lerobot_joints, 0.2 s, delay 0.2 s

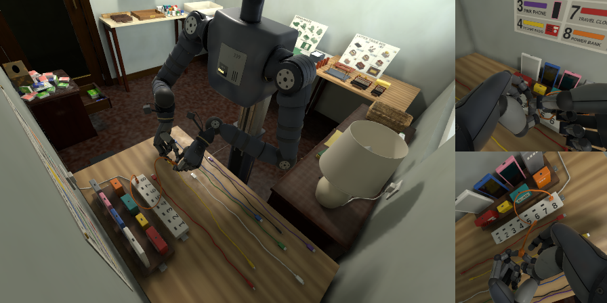R joints 21 27 -48 125 32 -85 129, 400 9 217, -2 84 -54, 52 -46 -72, 15, tips 15 26 125, 15 67 126, 6 44 74, -10 40 66, -22 39 60. L joints 0 18 -57 123 -45 -81 117, 413 33 190, 56 -42 -72, -69 -71 -12, 3, tips 18 -34 106, 19 -57 108, 7 -45 63, -10 -43 56, -22 -42 51. Torso joints 886. Base. Camera 708 497 856, -56 -42 -72, -69 71 12
{"right_j1.pos": 20.7, "right_j2.pos": 26.9, "right_j3.pos": -48.3, "right_j4.pos": 124.7, "right_j5.pos": 32.2, "right_j6.pos": -84.9, "right_j7.pos": 128.6, "right_grip.pos": 15, "right_thumb_x.pos": 15.0, "right_thumb_y.pos": 25.8, "right_thumb_z.pos": 124.7, "right_index_x.pos": 14.9, "right_index_y.pos": 67.4, "right_index_z.pos": 125.7, "right_middle_x.pos": 6.3, "right_middle_y.pos": 43.6, "right_middle_z.pos": 74.1, "right_ring_x.pos": -9.9, "right_ring_y.pos": 40.2, "right_ring_z.pos": 66.3, "right_little_x.pos": -21.7, "right_little_y.pos": 39.1, "right_little_z.pos": 60.0, "left_j1.pos": -0.4, "left_j2.pos": 18.4, "left_j3.pos": -57.5, "left_j4.pos": 122.7, "left_j5.pos": -44.6, "left_j6.pos": -80.5, "left_j7.pos": 116.7, "left_grip.pos": 3, "left_thumb_x.pos": 17.9, "left_thumb_y.pos": -33.6, "left_thumb_z.pos": 106.4, "left_index_x.pos": 19.3, "left_index_y.pos": -57.3, "left_index_z.pos": 108.1, "left_middle_x.pos": 6.6, "left_middle_y.pos": -45.3, "left_middle_z.pos": 62.9, "left_ring_x.pos": -10.4, "left_ring_y.pos": -43.4, "left_ring_z.pos": 55.7, "left_little_x.pos": -22.1, "left_little_y.pos": -42.2, "left_little_z.pos": 51.0, "t1.pos": 886.4, "forward.pos": 0.0, "left.pos": 0.0, "turn_left.pos": 0.0}

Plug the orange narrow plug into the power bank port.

{"right_j1.pos": 21.3, "right_j2.pos": 25.6, "right_j3.pos": -48.5, "right_j4.pos": 121.8, "right_j5.pos": 32.0, "right_j6.pos": -83.4, "right_j7.pos": 127.5, "right_grip.pos": 15, "right_thumb_x.pos": 15.2, "right_thumb_y.pos": 25.9, "right_thumb_z.pos": 124.8, "right_index_x.pos": 14.7, "right_index_y.pos": 67.8, "right_index_z.pos": 125.8, "right_middle_x.pos": 6.3, "right_middle_y.pos": 43.5, "right_middle_z.pos": 74.1, "right_ring_x.pos": -10.0, "right_ring_y.pos": 40.4, "right_ring_z.pos": 66.7, "right_little_x.pos": -21.5, "right_little_y.pos": 39.1, "right_little_z.pos": 60.1, "left_j1.pos": -0.4, "left_j2.pos": 18.3, "left_j3.pos": -57.5, "left_j4.pos": 122.7, "left_j5.pos": -44.6, "left_j6.pos": -80.6, "left_j7.pos": 116.7, "left_grip.pos": 0, "left_thumb_x.pos": 18.1, "left_thumb_y.pos": -39.2, "left_thumb_z.pos": 103.8, "left_index_x.pos": 19.9, "left_index_y.pos": -50.5, "left_index_z.pos": 104.2, "left_middle_x.pos": 6.6, "left_middle_y.pos": -44.6, "left_middle_z.pos": 63.6, "left_ring_x.pos": -10.6, "left_ring_y.pos": -43.7, "left_ring_z.pos": 55.4, "left_little_x.pos": -21.7, "left_little_y.pos": -42.2, "left_little_z.pos": 51.1, "t1.pos": 886.4, "forward.pos": 0.0, "left.pos": 0.0, "turn_left.pos": 0.0}
